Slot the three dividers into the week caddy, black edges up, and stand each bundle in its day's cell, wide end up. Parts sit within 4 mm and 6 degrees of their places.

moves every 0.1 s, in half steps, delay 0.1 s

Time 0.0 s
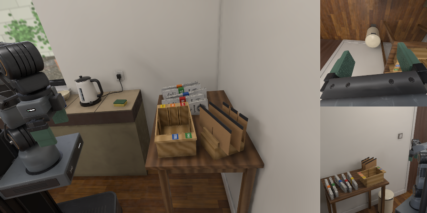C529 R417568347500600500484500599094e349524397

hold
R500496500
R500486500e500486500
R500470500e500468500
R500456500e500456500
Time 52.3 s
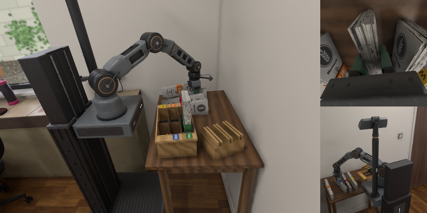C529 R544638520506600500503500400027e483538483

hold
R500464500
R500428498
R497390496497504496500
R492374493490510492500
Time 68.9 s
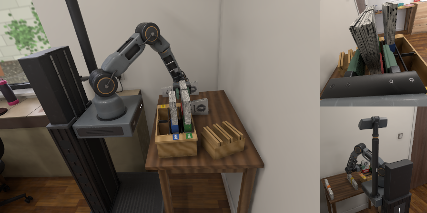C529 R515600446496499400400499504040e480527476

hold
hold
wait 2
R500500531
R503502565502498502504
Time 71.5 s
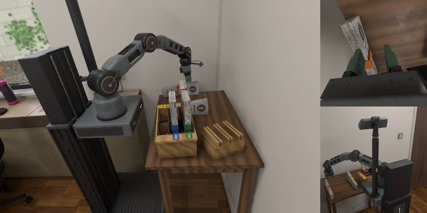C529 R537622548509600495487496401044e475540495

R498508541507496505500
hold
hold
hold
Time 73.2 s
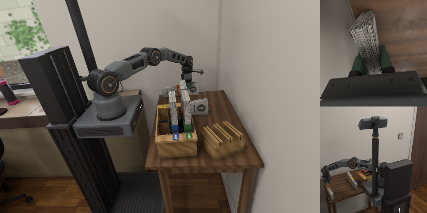C529 R538638555506600500491500400028e478559499

R500500500500500500493
hold
R500500500500500500504
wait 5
R500468500
R498432498
R489398496
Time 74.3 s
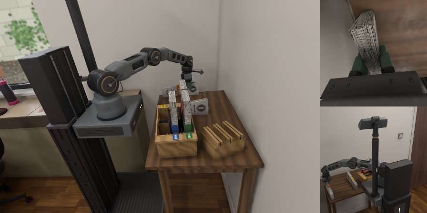C529 R538636555506600499491500400027e478558499

R478388492498502500500
R465382479492508493500
R453386461483516487500
R447396442473528477500
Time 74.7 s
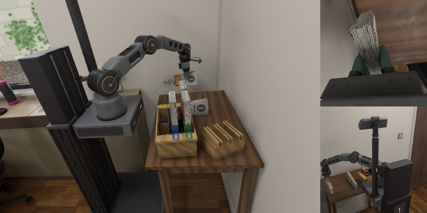C529 R534614553508600498489498401027e473539496

R448408427465536470500
R451420414461540467500
R456426405459542468500
R460432398458542466500
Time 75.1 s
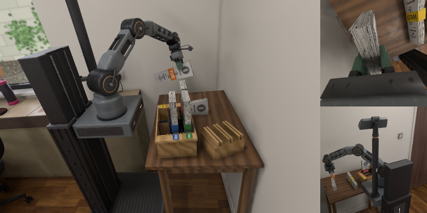C529 R524594539523593473465482408027e461519491

R461438394460542465500
R464442387460542465500
R466446385458542466500
R470450384458542466500
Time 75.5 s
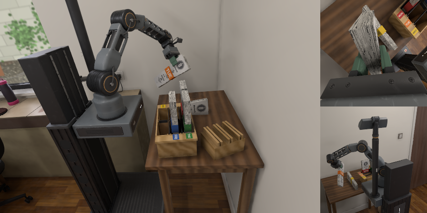C529 R516581517531574441435472430027e453510485

R472454383458542466500
R473456381460542465500
R473458379460542465500
R475460381460542465500
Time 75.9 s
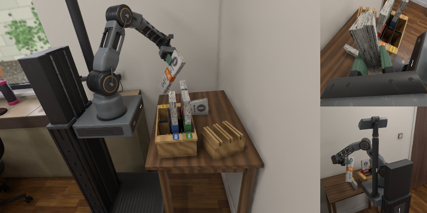C529 R509572493525547415412475460027e451505479

R475462381461542467500
R477466380463538469500
R479470382468532474500
R485476397478522482500
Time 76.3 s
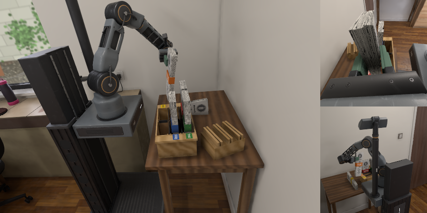C529 R504564468506518402401491492027e452502472

R490482420488514490500
R495490456
R499496484498502498500
hold
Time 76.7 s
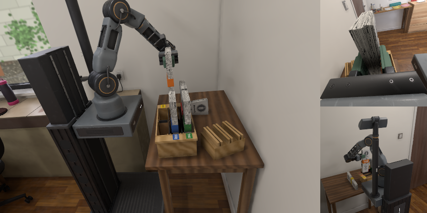C529 R502560451496507400400499504027e452500465

hold
R500518482
R499538464
R499560465498500500500
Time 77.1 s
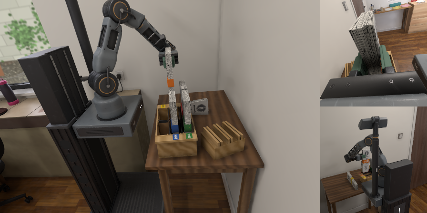C529 R502561450496507400400499504027e452500465

R500574480496500501500
R501588496494498501500
R500594502
R501596504496500499500
